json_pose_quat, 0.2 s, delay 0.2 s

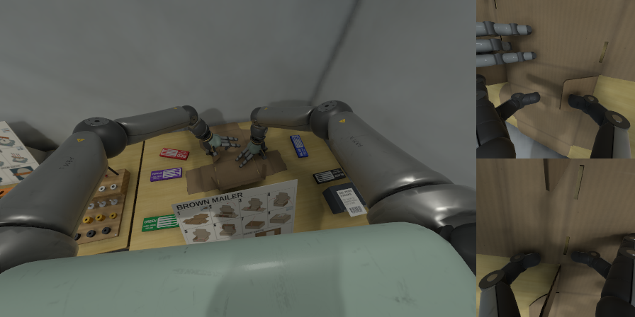R 611 -151 783, 1 -1 -100, -36 93 -2, 44, tips 0 -31 129, 23 103 129, 0 30 129, -23 103 128. L 630 34 831, 6 -37 -93, -17 91 -37, 40, tips 0 27 128, 23 -103 129, 0 -30 130, -23 -102 129. Base. Head -6 57. Camera 121 -6 1537, 54 -5 -84, -10 -100 0
{"right": {"position": [0.611, -0.151, 0.783], "rotation": [0.005, -0.181, 0.983, -0.008], "gripper": 0.044, "thumb": [0.000, -0.031, 0.129], "index": [0.023, 0.103, 0.129], "middle": [0.000, 0.030, 0.129], "ring": [-0.023, 0.103, 0.128]}, "left": {"position": [0.630, 0.034, 0.831], "rotation": [0.013, -0.088, 0.978, -0.189], "gripper": 0.040, "thumb": [0.000, 0.027, 0.128], "index": [0.023, -0.103, 0.129], "middle": [0.000, -0.030, 0.130], "ring": [-0.023, -0.102, 0.129]}, "base": [0.000, 0.000, 0.000], "head": [-0.097, 0.993]}

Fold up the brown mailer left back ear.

{"right": {"position": [0.609, -0.152, 0.769], "rotation": [0.003, -0.180, 0.984, -0.016], "gripper": 0.065, "thumb": [0.000, -0.034, 0.130], "index": [0.023, 0.101, 0.131], "middle": [0.000, 0.047, 0.138], "ring": [-0.023, 0.103, 0.129]}, "left": {"position": [0.624, 0.059, 0.853], "rotation": [0.012, -0.088, 0.983, -0.164], "gripper": 0.044, "thumb": [0.000, 0.032, 0.129], "middle": [0.000, -0.030, 0.131]}}
